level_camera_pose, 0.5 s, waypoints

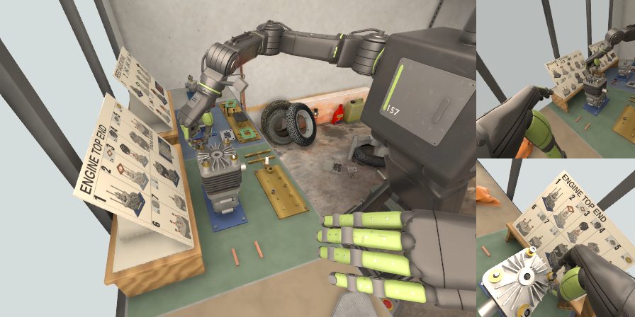R -121 365 499, 1 100 0, -81 1 -58, 8, tips 12 30 123, 16 62 125, 7 45 63, -10 43 56, -22 42 51. L 163 265 146, -19 86 47, 96 27 -10, 96, tips 8 30 114, 22 -117 119, 4 -118 124, -14 -119 117, -38 -123 85. Base. Camera 623, -3 65 76, 100 4 0
R470591375501600500419501442008t500500500i500500500m500500500r500500500l500500500 L541566286481586547596527490096t500500500i500500500m500500500r500500500l500500500 B500500500

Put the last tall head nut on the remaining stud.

R480582376501600500413501450009t502499501i499501500m500497506r500499503l500499503 Ll500499500
